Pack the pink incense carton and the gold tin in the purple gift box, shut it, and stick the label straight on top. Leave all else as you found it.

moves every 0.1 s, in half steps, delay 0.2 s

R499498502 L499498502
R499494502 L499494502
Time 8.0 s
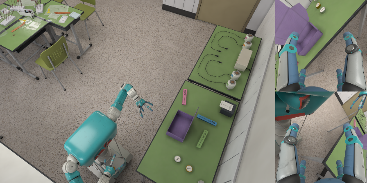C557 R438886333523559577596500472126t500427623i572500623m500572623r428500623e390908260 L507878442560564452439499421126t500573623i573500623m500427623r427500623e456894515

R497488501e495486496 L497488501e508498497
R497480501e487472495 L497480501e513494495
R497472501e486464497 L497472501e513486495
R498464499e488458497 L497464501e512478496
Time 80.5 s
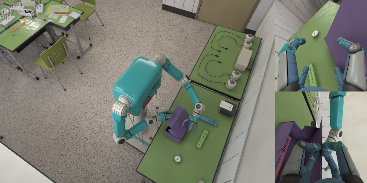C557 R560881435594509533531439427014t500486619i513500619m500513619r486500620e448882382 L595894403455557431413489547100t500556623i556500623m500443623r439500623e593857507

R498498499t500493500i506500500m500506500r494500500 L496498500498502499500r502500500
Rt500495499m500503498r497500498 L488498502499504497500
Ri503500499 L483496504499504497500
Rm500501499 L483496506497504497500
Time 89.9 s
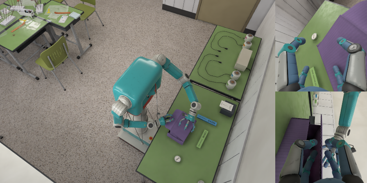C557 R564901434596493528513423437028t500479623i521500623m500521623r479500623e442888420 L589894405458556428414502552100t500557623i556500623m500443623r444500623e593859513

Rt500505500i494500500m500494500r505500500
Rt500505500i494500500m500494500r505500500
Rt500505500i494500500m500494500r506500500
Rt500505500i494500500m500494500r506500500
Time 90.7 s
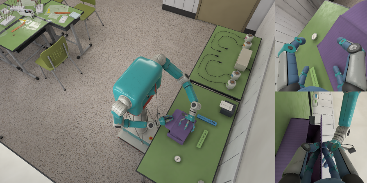C557 R564901434596493528513423437007t500491624i510500624m500511625r490500624e442888420 L589894405458556428414503552100t500557623i556500623m500443623r444500623e593859513

Rt500513492i480500487m500477487r518500488
Rt500521486i470500477m500469477r527500478
Rt500521485i469500475m500468475r529500476 Lr494500499
Rt500518487i473500479m500472479r526500480
Rt500514491i478500485m500477485r521500486
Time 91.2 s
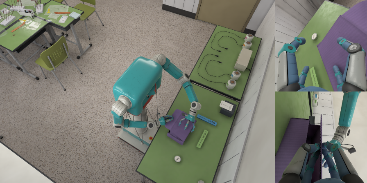C557 R564900434596493528513423437002t500493622i508500623m500508623r493500622e442888420 L589894405458556428414502552100t500557623i556500623m500443623r444500624e593859513

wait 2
R498496499 L501498498
R501492498501498503500 L503496499501500503500
R501486498500498500500 L505494498502498505500
R503482499496498494500 L508492497504498506500
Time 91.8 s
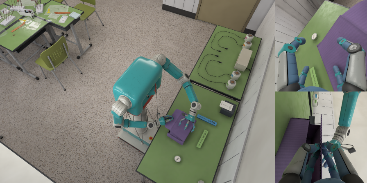C557 R564900434596493528513424437002t500493622i508500623m500508623r493500623e442888420 L589894405458556429414502552100t500557623i556500623m500443623r443500623e593859513

R504478500493498491500t500516490i476500483m500476483r523500484 L510492496505498509500r495500499
R505474498493498491500t500517488i474500480m500473480r525500481 L511490494506498511500r496500499
R509472495492498488500t500519487i471500478m500471478r528500478 L514492493508498512500r498500499
R509470493491498485500t500520486i470500476m500470476r529500476 L514494493508498512500r499500499
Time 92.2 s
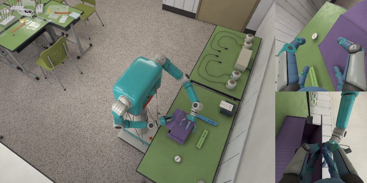C557 R565897434595491529511422439002t500493622i508500623m500508623r493500623e443888418 L591893404457556430414497551100t500557623i556500623m500443623r441500623e594858511

R511470494491498485500 L513496495508498512500r502500500
R514472493488496487500 L513498495508498512500
R516474492488496487500 L512502496509498515500r503500501
R519474490489498485500 L510504497509498515500
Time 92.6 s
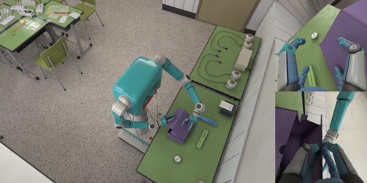C557 R567892433594484531505418443001t500493622i508500623m500507623r493500623e445889418 L594892403452556433414486549100t500557623i556500623m500443623r440500622e594855507

R519474490491498485500 L507504499508498512500
R519476490491498485500 L504506502508498512500
R520480489491498485500 L502506501508498512500
R520484489491498485500 L499506502507498509500r496500500
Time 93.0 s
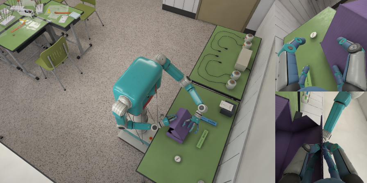C557 R571887430591477535498414450001t500493622i508500623m500507623r493500623e450889417 L596893402448556436415474546100t500557623i556500623m500443623r445500623e594853502

R516494493488498482500 L497506503504498506500r494500500
R511504494485500479500 Lr491500499
R508506497485500479500 L495504502501500503500r489500499
R506506496489500485500 Lr487500499
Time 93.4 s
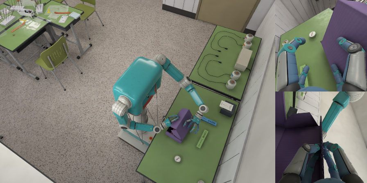C557 R575884428587468538487411457001t500494622i508500623m500508623r493500623e457889417 L597894402445555437417466543100t500557623i556500623m500443623r451500624e593852499

R503502497493500491500 Lr486500499
R501500498497500497500 Lr484500498
Lr483500498
L495504502r482500497
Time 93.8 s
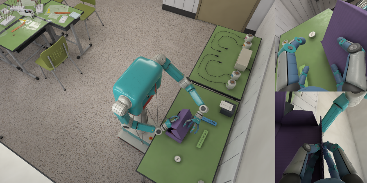C557 R576885428584462540478410463001t500494622i508500623m500508623r493500623e461889419 L597894402444555438417465543100t500557623i556500623m500443623r450500624e593852499

R500500500 Lr481500497
R503502499498508499500 Lr480500496
R503506499495514496500 Lr479500496
R503508497496510494500 Lr479500496
R506508496495504496500 Lr478500495
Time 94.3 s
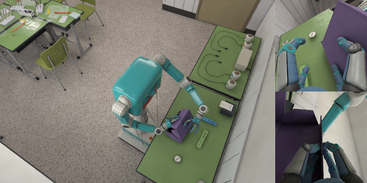C557 R576885428585462537475410464001t500494622i508500623m500507623r493500623e461889420 L597894402444555438417465543100t500557623i556500623m500443623r448500624e593852498

R504506495 L494506504500500500500r478500495
R501506498501500503500 Lr477500495
R494506504505500509500e487500512 L493508506498500495500r477500494
R485506509509502515500 L491506507495500491500
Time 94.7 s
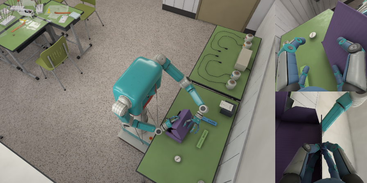C557 R576886427584460536471410467001t500493622i508500623m500508623r493500623e463888422 L597893402445555437417466544100t500557623i556500623m500443623r447500624e593852499

R481506514512502518500 L489504511492502488500r477500494
R479506515513500521500 L489504511489502485500
R477510514514500523500 L487504510487502479500
R476512516516502524500t500518487i469500475m501470477 L485504511485504479500
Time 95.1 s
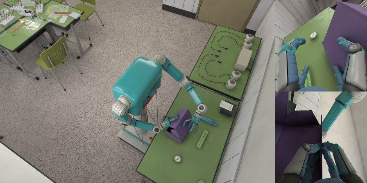C557 R573887430587465534479410461001t500493622i508500623m500508623r493500623e458888425 L596893402448556435415475547100t500557623i556500623m500443623r442500623e594853502

R476514516515502521500 L483506510485504479500r484500495
R477514514515500521500t500514490i476500482m501476483r523500483 L483506510487502479500r487500496
R480514511513500521500t500505497i491500495m500491495r509500495 L485508511487502479500r489500497
R484514508512502518500t500499500i501500500m500501500r499500500 L485508509488502482500r491500498
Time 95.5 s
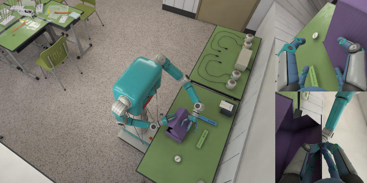C557 R569889433592474530491413452001t500493622i508500623m500508623r493500623e450888426 L594893403455555430414492550100t500557623i556500623m500443623r437500622e594857508

R488512508510502513500t500498500i502500500m500502500r498500500 L485508509491502485500r492500498
R491510507507500509500t500498500i503500500m500503500r497500500 L489506506494502489500r494500499e500506517
R494504504504498506500t500497499i504500499m500503499r496500499 L491506505496502494500r495500499e500502511
R497500501502500505500t500487500i513500500m500513499r487500500 L495506502497500497500r496500500
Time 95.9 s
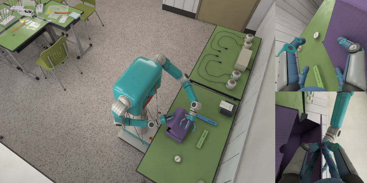C557 R566892435595484528502417444006t500490623i510500623m500510624r491500623e444888424 L591893405462555426415510551100t500557623i556500623m500443623r436500622e593860514

R497498501501500503500t500482500i515500500m500517499r486500501 L495504502498500499500r497500500
Rt500488500i511500500 Lr498500500
Rt500496500m500506500r494500500 Lr499500500
R499498502 Lr499500500
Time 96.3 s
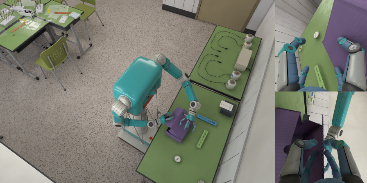C557 R565893436595486528505418442027t500479623i519500623m500520623r481500623e443888422 L591894405463555425415513552100t500557623i556500623m500443623r437500622e593860515

Rm500498501 Lr501500500
R497498501 L497500501
R494500504m500499500 Lt500497500i495500500m500506501r506500501
R491500507 Lt500492500i487500500m500513500r514500501
R484504513 Lt500488500i483500500m500518500r519500501
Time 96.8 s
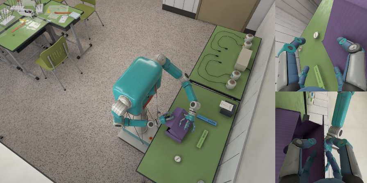C557 R565893436595486528505418442037t500475623i525500623m500525623r476500623e443888422 L590894405463555425415513552100t500557623i556500623m500443623r439500623e593860515

R476506516 Lt500503500i505500500m500495500r499500500
R472508521 Lm500489500
R469508522e477490534
R472508521
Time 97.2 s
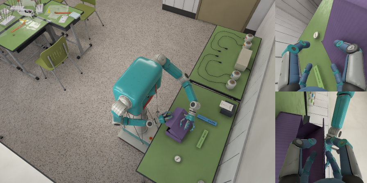C557 R562895438595486528505418442036t500475623i525500623m500525623r476500623e440887425 L590895405462555425415513552080t500549624i545500624m500455624r453500624e593860515

R478506517
R487502510
Lt500502499
hold
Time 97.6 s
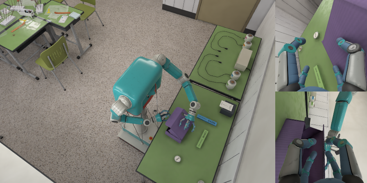C557 R556896442595486528505418442036t500475623i525500623m500525623r476500623e435885432 L590894405462555425415513552098t500556624i556500624m500444623r444500623e593860515

hold
R497494501504502506500t500504500i496500500m500495500r504500500
R497492501509504515500
R499488502512508522500t500504500i496500500r504500500
R502482501515510526500t500504500i496500500m500495500r505500500
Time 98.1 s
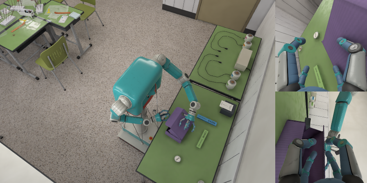C557 R555896443595487527506419441035t500476623i524500623m500524623r476500623e434885431 L590894405463555425415513552100t500557623i556500624m500444623r444500623e593860516

R503480499519510527500t500504500i496500500m500495500e524510341
R499484497518512529500t500504500i495500500m500495500r505500500e544502349
R499488497517512533500t500504500i495500500m500495500r505500500
R498488504519512534500t500504500i495500500m500495500r505500500
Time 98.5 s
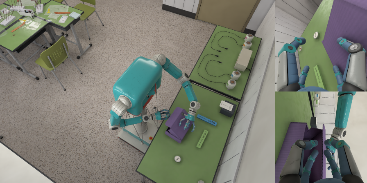C557 R555894443598500522515427433025t500481623i520500623m500519623r481500623e434886410 L590894405463555425415513552099t500557623i556500624m500444623r444500623e593860516

R498486504521512534500t500504500i495500500m500495500r505500500
R497484501521512534500t500504500i495500500m500495500r505500500
R499484502521510534500t500504500i495500500m500496500r505500500e540504492
R499484502521510534500t500504501i496500500e542506502 Lt500501501
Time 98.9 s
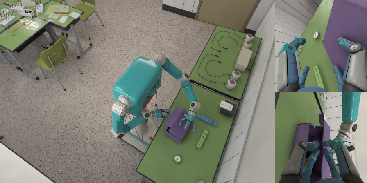C557 R555892443596524514525445421013t500486623i514500623m500513623r487500623e444886395 L590894405463555425415513552100t500557623i556500624m500444623r444500623e593860515

R499482502519512534500t500503499i494500497m500494497r506500497e542506513
R499482502519512534500t500510494i485500491m500484491r516500491
R500484500519510532500t500501500i499500500m500499500r501500500 Lt500502500
R503486499517510528500m500501501r499500501
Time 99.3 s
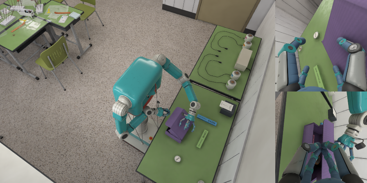C557 R555890443589543512530462412005t500490623i510500623m500509623r491500623e453887395 L590894405462555425415513552100t500557623i556500624m500444623r444500623e593860516

R512486492511508520500
R525486482508504512500
R532488474504502506500
R535490473501500503500 Lt500502499
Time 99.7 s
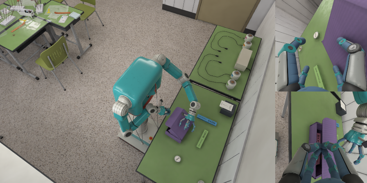C557 R556887442578561513530482406004t500491623i509500623m500509623r492500623e461888400 L590894405462555425415513552100t500557624i556500624m500444623r444500623e593860515

R527498481499500497500 L498498499500500500500
R512510492495500491500
R502522496488500487500e476500490
R501532498486500481500e465502490 Lt500501500
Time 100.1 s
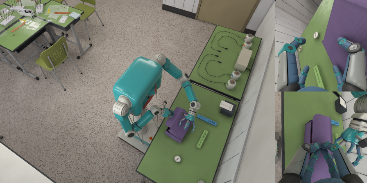C557 R562885437576563514530485406004t500491624i509500623m500509623r492500623e467887398 L590894405462555425415513552100t500557623i556500624m500444623r444500623e593860515

R503534497485500479500e463502496 L499498502
R505532493485500479500e466502499 L499498502t500499500
R509528493484500481500
R513528490486500481500 L497498501499500497500r499500500
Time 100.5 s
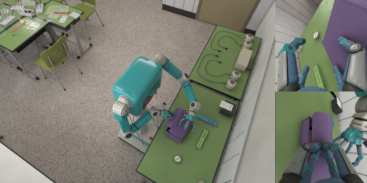C557 R564892436584554508527472408004t500491624i509500623m500509623r492500623e461887396 L590895405462555425415512552101t500558623i556500624m500444623r444500623e593860515

R510518491491500485500r498500501
R504506495
hold
hold
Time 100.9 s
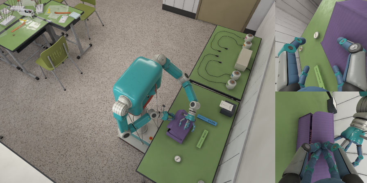C557 R566897435590543503522460411004t500491624i509500623m500509623r493500623e456888397 L590894405463555425416514552100t500557623i556500624m500444623r445500623e593860516

R507502494r498500501 L500498500501500503500r497500499
R513504490501502503500
R516506487497502497500r498500501 L501498498502500505500r496500499
R518506488493500491500 L503498499504500506500
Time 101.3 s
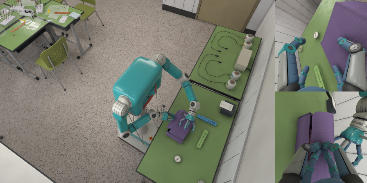C557 R566898434591542503522459411004t500491624i509500623m500508623r492500623e456888397 L590894405463555425416514552100t500557623i556500624m500444623r445500623e593860516

R519504486492500488500r498500501 L501498498504498506500
R519502484492500488500 Lr495500500
R517502485491500490500m500501501 L497500501503500503500r494500500
R516502487493502491500
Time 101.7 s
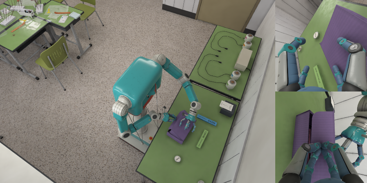C557 R570899432593537502520455413003t500491624i509500623m500508623r492500623e456888398 L591894405462555426415511552100t500557623i556500624m500444623r446500623e593860514

R513502490496502494500m500502501 Lr492500499
R510500491497500497500m500503501r499500501
R509498495499500497500r500500501
R506498496m500504502r501500500e506500496 Lr491500499
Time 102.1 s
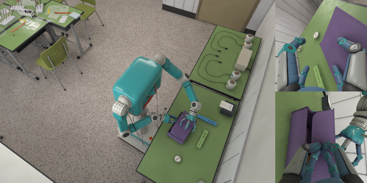C557 R572900430595531500517449415002t500491624i509500623m500506622r491500623e456888399 L591894405461555426415510552100t500557623i556500624m500444623r446500624e593859514

Re507498494
Lr490500498
Rm500505503
L497504503500500500500
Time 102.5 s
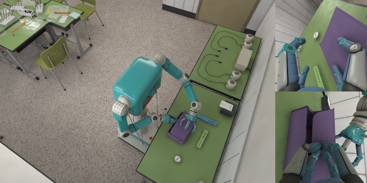C557 R572901430595530500516449416002t500491624i509500623m500506622r491500624e456888399 L591893405461555426415510552100t500557623i556500624m500444623r445500624e593859514

R507500494500502500500m500506503 L491506507491500490500r490500498
R507506494498502499500 L484508513483500478500r490500498
R504512495499502497500 L481512514482500475500r490500498
R503518497497502497500m500507503 L484512513485500479500
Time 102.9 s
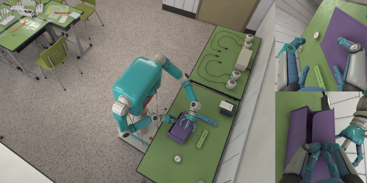C557 R572901430595530500516449416002t500491624i509500623m500506622r491500624e456888399 L591893405462555426416512552100t500557623i556500624m500444623r445500623e593860515

R503520499 L484516513485500479500
R497520501m500508504 L483518515483500478500
R489508506m500509504 L484516513486500481500t500505501
R481494510 L487514510489500485500t500506500r493500499
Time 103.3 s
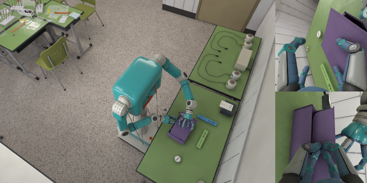C557 R572905430596529498514447417001t500491624i509500623m500506622r491500624e454888403 L588894407472550418421537549096t500553623i556500624m500444623r442500623e590864522

R474480500 L490512509491500485500t500507500
R467474486m500506502e471494471 L490512509489500485500t500507499r495500499
R464470477m500498499 L489512511488500482500
R465468475m500495498 L487514510486500481500t500506499r497500500
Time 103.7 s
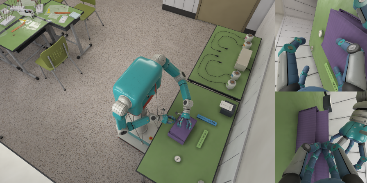C557 R569906432596528498514447417007t500491624i509500623m500511625r491500624e450888404 L586896408478545414426550545097t500554624i556500624m500444623r441500623e587868527

R469472476 L490512509486500481500r499500500
R475476481m500496498 L490510509488500482500r500500501
R486486488 L493510506491500485500r503500501
R495494496 L493510506492500488500r505500501
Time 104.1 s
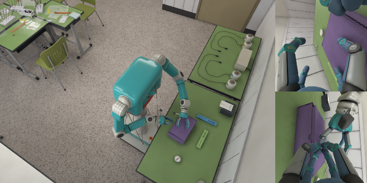C557 R561900426596529498514447416006t500491624i509500623m500510624r492500624e443886397 L583899410484538409434564539100t500557623i556500624m500444623r438500622e584871530

L496508505493500491500t500505499r505500500
L496506505494500493500
hold
hold
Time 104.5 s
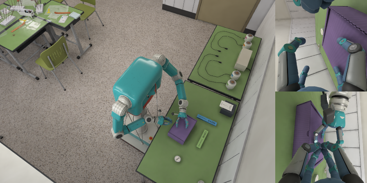C557 R559898424596529498514447416005t500491624i509500623m500509624r492500624e442886395 L582900411487533407440572534100t500557623i556500624m500444623r442500623e582872532

L500504500
hold
Rt500497500i504500500m500503500r496500500 L500500500t500507500
R505498493504498506500t500488500i512500500m500512500r488500500 L501480503
R510496485510498513500t500480500i520500500m500520500r480500500 L506458511
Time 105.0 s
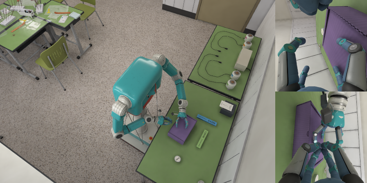C557 R559898424596528498514447416005t500491624i509500623m500509624r492500624e442886396 L582901411487532406441573533098t500555623i556500624m500444623r443500623e582872533

R515494478516500519500 L526450537t500501500
R519494473520500525500 L546456562t500493500i497500500m500504500r505500500
R522494472523500529500e559480434 L559468574497494507500t500484500i489500500m500511500r513500500
R523496470522500531500e561474436 L565480569495488517500m500512500r513500500
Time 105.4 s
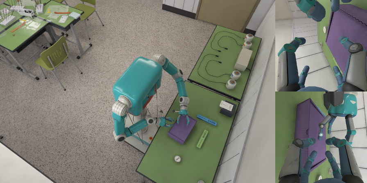C557 R561898421593537501519454413037t500474624i524500623m500524623r476500623e446885389 L584894415487533406441573534105t500562623i556500624m500444623r443500623e583871537

R523494470522500531500e557472445 L568498560492480531500t500491500i489500500m500511500r512500500
R523494470523498529500e553470450 L574512552488474540500t500495500i489500500m500512500r512500500
R522496472523498529500e552468452 L576520552486470546500t500496500i488500500m500512500r512500500
R521496470523500529500e550466456 L581520555484466550500t500495500i488500500m500512500r512500500
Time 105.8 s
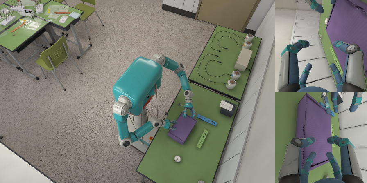C557 R566898414581558510528477407045t500471624i529500623m500529624r471500623e459879376 L601891431493527404426563523076t500546623i544500624m500456623r457500623e587865551

R522494472523500529500 L585520556485466552500t500489500i487500500m500512500r512500500
R523494470522500531500 L585520556485466552500t500488500i487500500m500513500r512500500
R523494470522498531500 L584520554485466552500t500488500i488500500m500512500r511500500
R522496472523498529500 L584520554486466550500t500488500i493500500m500506500r505500500
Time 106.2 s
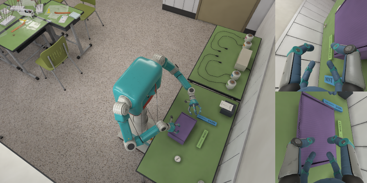C557 R571898408567571521531500405045t500470624i529500623m500529624r471500623e470872366 L620896443509517402405532496053t500537623i530500624m500470624r471500623e576872554

R523496470523500529500 L586520554486466550500t500490500i497500499m500502499
R522496472523500529500 L583520556485466552500t500496499i491500497m500508497r507500498
R522494472522500526500 L584518554485466552500t500497500i498500500m500502500r502500500
R519496473520498525500 L586518554488466551500t500497499i495500499m500504499r505500499e525482502
